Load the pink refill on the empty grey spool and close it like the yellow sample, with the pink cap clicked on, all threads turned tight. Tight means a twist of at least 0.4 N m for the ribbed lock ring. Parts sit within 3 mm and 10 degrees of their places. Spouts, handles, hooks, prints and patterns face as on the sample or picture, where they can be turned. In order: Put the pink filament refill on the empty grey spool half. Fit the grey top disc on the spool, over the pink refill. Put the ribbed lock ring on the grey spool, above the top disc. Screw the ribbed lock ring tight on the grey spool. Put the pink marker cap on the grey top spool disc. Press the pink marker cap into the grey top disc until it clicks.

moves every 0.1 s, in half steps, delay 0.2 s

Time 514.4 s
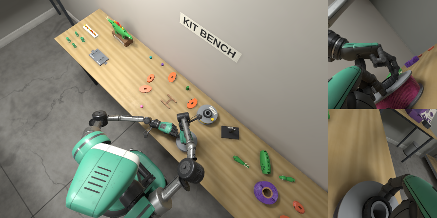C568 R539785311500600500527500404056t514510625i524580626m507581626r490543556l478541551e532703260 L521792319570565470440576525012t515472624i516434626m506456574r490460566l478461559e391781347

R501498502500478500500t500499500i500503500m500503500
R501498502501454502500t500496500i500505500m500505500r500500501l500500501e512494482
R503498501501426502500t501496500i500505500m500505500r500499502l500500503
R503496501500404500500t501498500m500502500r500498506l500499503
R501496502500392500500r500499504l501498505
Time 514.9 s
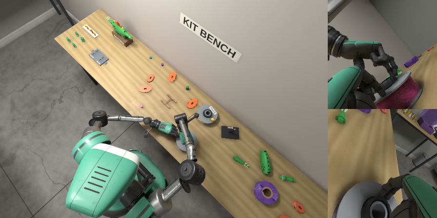C568 R539785311499600500555501417066t514506624i524586626m507587626r490542557l478541552e534702257 L521792319570565470441576525011t515472624i515434625m506456574r490460566l478461559e391781347

R500498500500390500500t501501500l500499503e529482437
R500498500500392500500m499500500r500500502l500500503
R503498501500392500500l500500502e543504413
R502502499500390500500r500500502e548522400
R502504499501390502500r500500502l501500501e551546388
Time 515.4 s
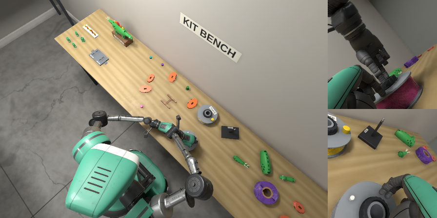C568 R539783311500600500600500500066t515506624i524587626m506587626r490541563l478540558e541697240 L521792319570565470441576526011t515472624i515435625m506456574r490460566l478461559e391781346

R503502501501392502500r500500502l501500501e545558384
R505502502501394502500
R504502500503398501500r500499501l500499501
R504502500503404501500r500499501 Li505526490
R504502500501412502500
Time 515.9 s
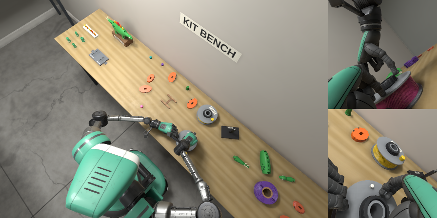C568 R539783310500600500555500583066t515506624i524587626m506587626r490541565l479540559e550709213 L521792319570565470441576526011t515472624i515435625m506456574r490460566l478461559e391781347

R505502502501420502500
R506502504501424502500
R505502502501424502500
R505502502501424502500
R505502502501422502500
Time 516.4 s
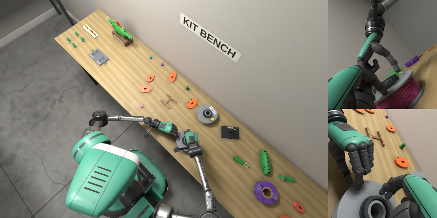C568 R539784311500600500484500599066t515506624i524587626m506587626r490540566l478539560e552715206 L521792320570565471440576525011t515472624i520435626m506456574r490460566l478461559e391780347

R503502501500410500500
R501502502500398500500
R502502504501392502500e503524582
R502502504501390502500 Li499526490
R502504504500390500500e488512602
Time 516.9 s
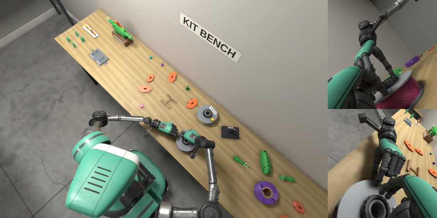C568 R539784310500600500416500554066t515506624i524587626m506587626r490540566l478539560e554724219 L521792320570565470440576525011t515472624i520435626m506456574r490460566l478461559e390781347

R501504502500390500500
R502506504499388498500e472502604
R502508504499390498500
R503504503499406498500e470494575
R503504503499426498500
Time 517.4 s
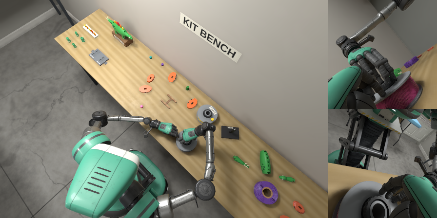C568 R539784311499600501409500459066t515506624i524587626m506587626r490540566l478539560e548727244 L521792319570565470441576526011t515472624i515435625m506456574r490460566l478461559e391781347

R505502502498456496500
hold
R503502501499498498500
Li504525491
hold
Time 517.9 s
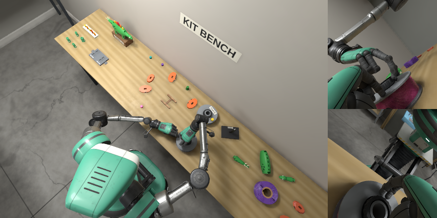C568 R539785311500600500429500430066t515506624i524587626m506587626r490540566l478539560e545726251 L521792319570565470441576526011t515472624i515435625m506456574r490460566l478461559e391781347

hold
hold
R504502505
hold
R504504505
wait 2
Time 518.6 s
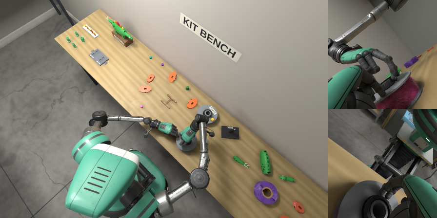C568 R539785311500600500429500430066t515506624i524587626m506587626r490540566l478539560e545726251 L521792319570565470441576526011t515472624i515435625m506456574r490460566l478461559e391781347

hold
Rt500504500i500498500m500496500
Rt500509500i500492500m500490500
Rt500512500i500489500m500489500
Rt500501500i500501500m500499500
Rt501512499i499496500m500494498r500500499l501500499
Rt502529494i499488498m500486496r500500497l501500497 Li504524491
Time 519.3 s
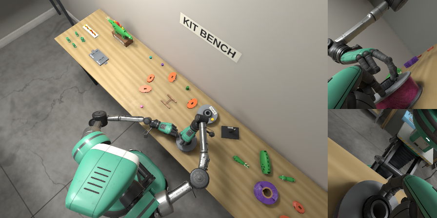C568 R539785311500600500429500430056t515512625i524582626m506583626r490540566l478539560e545726251 L521792319570565470441576526011t515472624i515435625m506456574r490460566l478461559e391781347

Rt503540489i498479497m500478494
Rr500500497l501500497
Rt503541487i498476496m500474493r500500497l501501497 Li504524492
hold
Ri498477496r500500497l500500498
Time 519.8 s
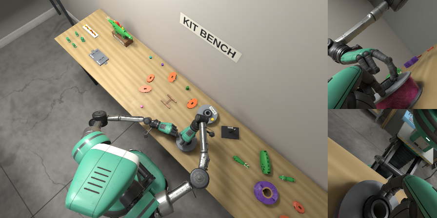C568 R539785311500600500429500430053t515515624i524583626m506583625r490540562l479539556e545726251 L521792319570565470441576526011t515472624i515435625m506456574r490460566l478461559e391781347

Rt503539487i498478496m499476493l500500498
R503502503500506500500t502537489i498480497m499478494r500501497l500500498
R503502503500528500500t502534491i498481497m500479495l500501498
R503504503500556500500t502532492i498482497m500480495e517502469
R503504503498584501500t502531492i498483497r499501499l500501499
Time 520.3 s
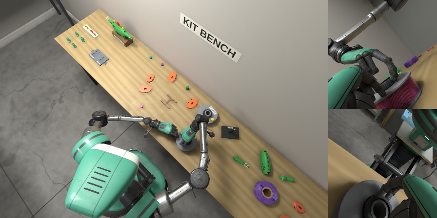C568 R539785311501600501423501436053t515515624i525582626m506583625r490541558l479540552e546727250 L521792319570565470441576526011t515472624i515435625m506456574r490460566l478461559e391781347

R503504503501602502500t502530493m499481496l500501499e531498423
R503504503501610502500t502529493i497484498r500501499
R503504503500612500500t501530493r500502499
R505504502500612500500e518490396
R505504502501612502500t500533491i498481497m500480495
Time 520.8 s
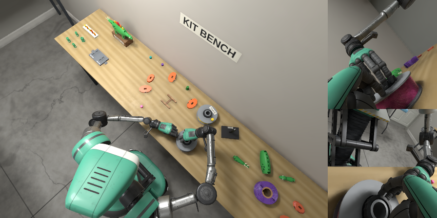C568 R539785311501600500402501518053t517515624i524582625m506583625r490542556l478541551e553726230 L521792319570565470440576526011t515472624i515435625m506456574r490460566l478461559e390781347

R505504502501612502500e501478408
R505504502501606502500t500535490m500479494
R505504502501594502500e492456447
R505504502500582500500
R505504502500576500500 Li504525491
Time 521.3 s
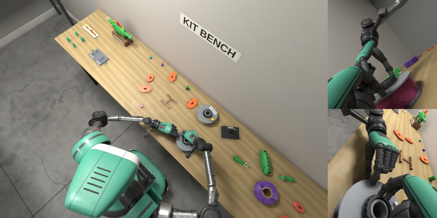C568 R539785311500600500457500590053t517515624i524582625m506583625r490543556l478541551e553719209 L521792319570565471440576526011t515472624i515434626m506456574r490460566l478461559e391781347

R505504502500572500500e491468491 Li504525491
R505506502500570500500e499498498
R505506502497574499500e508526503
R505506502499588498500e509532520 Le499500503
R505506502499600498500
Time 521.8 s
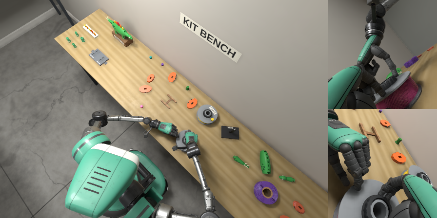C568 R538785311500600500521500598053t517514624i524582625m506582625r490543556l478541551e552715207 L521792319570565470440576526011t515472624i515434625m506456574r490460566l478461559e391781347

R507504501500608500500t499535491m500480496
R507504501499612498500e497488593
R507506501497612499500e490488605
R507506501497612499500t499534491i498483498m499482496e480488609
R506504499497612499500e474490603
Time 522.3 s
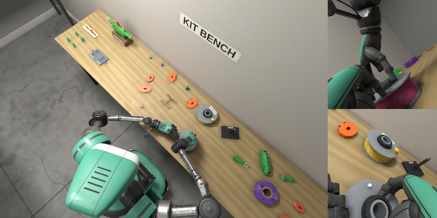C568 R539785311499600501592500540053t516513624i524581625m507581625r490543556l478541551e552715226 L521792319570565470441576526011t515472624i515434625m506456574r490460566l478461559e391781347

R504504500497612499500t500533492i498486498m499484496
R504506500497610499500e469504584
R504504498497610499500e460480577 Li504525490
R504504498497610499500t501532493i498487499e453466571
R504504500498608501500e458476558
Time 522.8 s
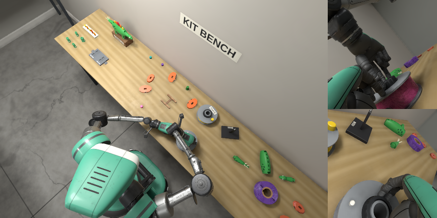C568 R539786311500600501584501445053t514513624i524580625m506581625r490543556l478541551e544713249 L521792319570565470441576526011t515472624i515435625m506456574r490460566l478461559e391780347

R503504501498592501500e468486541
R502504499498568501500t502532493i498487498e455462537
R503502501498538501500e459458527 Li504524491
R503502501500514500500
R503502501t503533492i499486498
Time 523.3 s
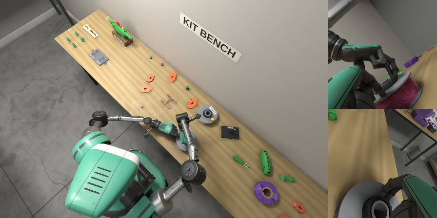C568 R539786311500600500528500404053t514513624i524580626m506581625r490543556l478541551e533705260 L521792319570565470441576526011t515472624i515435625m506456574r490460566l478461559e391781347

hold
Rt502527495i499489498m500487497
Rt501509499i499496499m500495499 Li504524492
R503500501t500499500i500501500m500501500
Rt500499500i500501500m500501500
R503500501500496500500t500499500i500502500m500502500
R501498502500478500500t500499500i500502500m500502500
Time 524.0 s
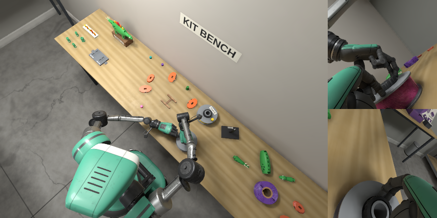C568 R539786311500600500527500404057t514510624i524582625m506583625r490543556l478541551e532704260 L521792319570565470441576526011t515472624i515435625m506456574r490460566l478461559e391781347

R501496502498454501500t500494500i500505500m500505500r500499501l500499501e507492486
R503496501498426501500t500494500r500500503l501498503
R503498501500406500500t501497500i499503500m500502500r500499504l501498505
R501498502501396502500t501500500r500497504
R501498502501396502500t501502500r500498505e526480440 Li504525492
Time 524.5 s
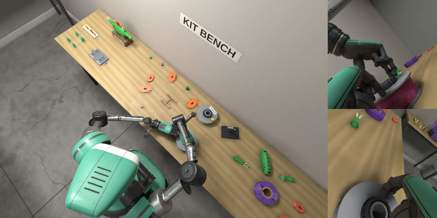C568 R539785311500600500570500429068t514505624i524587625m506588625r490542559l479539554e534701255 L521792319570565470441576526011t515472624i515435625m506456574r490460566l478461559e391781347

R503500501500396500500r500499505l500500502e534494433
R503502501500396500500t500501500
R502502499500396500500l500500502e545518408
R502502499500396500500r500500501e550538395
R503504501501396502500r500500501l500500502 Li504525491
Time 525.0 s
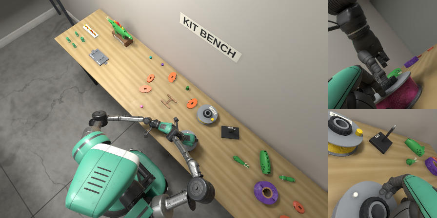C568 R539784311500600500599500516066t515506624i523587625m506588625r490540565l479539558e543699236 L521792319570565470441576526011t515472624i515435626m506456574r490460566l478461559e390780347

R503504501501396502500e535558391
R504502500501396502500
R506502499501398502500 Li504524491
R507502501501408502500
R508502503503420501500e500512470
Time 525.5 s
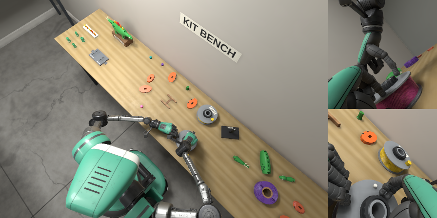C568 R539784311500600499544501590066t515506624i523587625m506588625r490540566l478539559e551711211 L521792319570565470441576526011t515472624i515435626m506456574r490460566l478461559e390781347

R506502504503426501500
R506500504501426502500e511546491
R503504503501426502500e513572501
R505506502501420502500e514578516
R505502502500408500500
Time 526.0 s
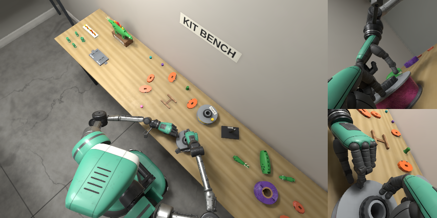C568 R539784311500600500476500597066t515506624i523587625m506588625r490540566l478539559e553720206 L521792319570565470441576525011t515472624i515435625m506456574r490460566l478461559e391781347

R503506501500398500500 Li504523491
R500504504500394500500
R500506504501394502500
R502504504501394502500
R502504504500404500500e485504594
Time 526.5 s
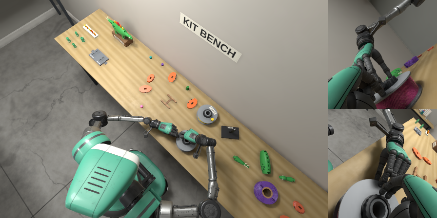C568 R539785311500600500409500542066t515506624i523587625m506588625r490540566l478539559e554731222 L521792319570565470441576526011t515472624i515435625m506456574r490460566l478461559e391780347

R502504504499422498500 Li504523492
R503504503499446498500
R503504503499474498500
R503502503499492498500
hold
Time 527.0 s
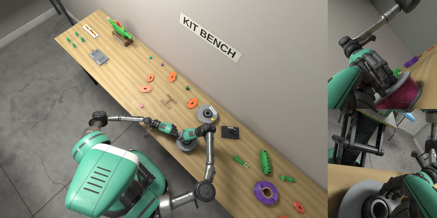C568 R539786311499600501401500483066t515506624i523587625m506588625r490540566l478539559e550732238 L521792319570565470441576526011t515472624i515435625m506456574r490460566l478461559e391780346

hold
Rt500505500i500495500m500495500
Rt500511500i500489500m500489500
Rt500503500i500499500m500498500
R503502501t501513499i500494500m500495499r500500498l501500499
Rt502528495i499487499m500488497r500500497l501500497
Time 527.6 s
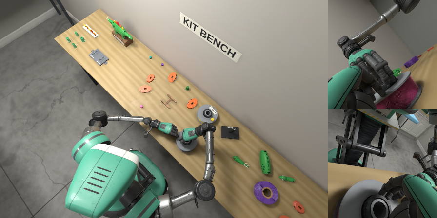C568 R539785311500600500402500483056t515512624i524583625m506583626r490540566l478539559e550732239 L521792319570565470441576526011t515472624i515435625m506456574r490460566l478461559e391780346

Rt503540489i498479497m500480495r500500497
Rt503538489r500500497l501500497
Rt504541487i498475495m500476493r500500497
Rr500500497l501501498
Rr500500497l500500498
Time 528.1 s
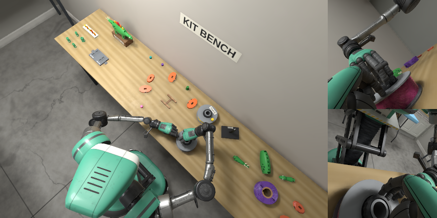C568 R539786311500600500401500483053t515515624i524582625m506583625r490540562l479539556e550732238 L521792319570565470441576526011t515472624i515435625m506456574r490460566l478461559e391780346

R503502501500510500500t503539488i498477496m500478494l500500498
R503504501500530500500t503537490i498479497m500480495r500501497l500500498
R503506501498552501500t503534491i498480497m499481495l500501498e512498453
R504506500499574503500t503532492i498482497m499482496 Li504524493
R504506500501590502500t503530493m500483496r499501499l500501499e515494415
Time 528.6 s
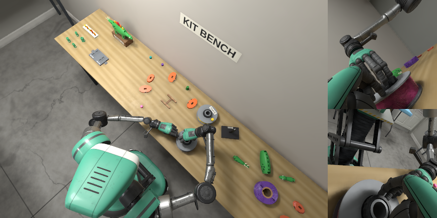C568 R539786311501600500400501503053t515515625i525582625m506582625r490541558l479540552e552732233 L521792319570565470441576526011t515472624i515435625m506456574r490460566l478461559e391780346

R504506500500596500500t503529494i498483498m500484497l500501499
R503506501500596500500r500501499
R504506500501596502500t503530493r500502499e498480422
R504506500501588502500t503532492i498482497m500483496l500501500
R503504501501574502500t503534491i497481497m500482496 Li503524491
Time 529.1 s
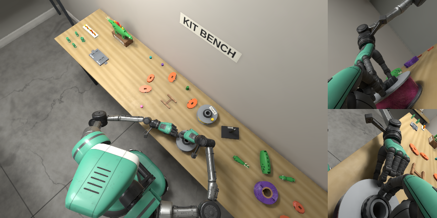C568 R539786311501600500435500576053t516514625i525582625m506582625r490542556l478541551e554729212 L521792319570565470440576525011t515472624i515435626m506456574r490460566l478461559e390780347

R503504503500560500500t503538489i497478496m499480495
R503504503500550500500 Li504523491
R503504503500542500500 Li504523491
R505504502500536500500
R505504502500526500500t504537490i498480497m500481495
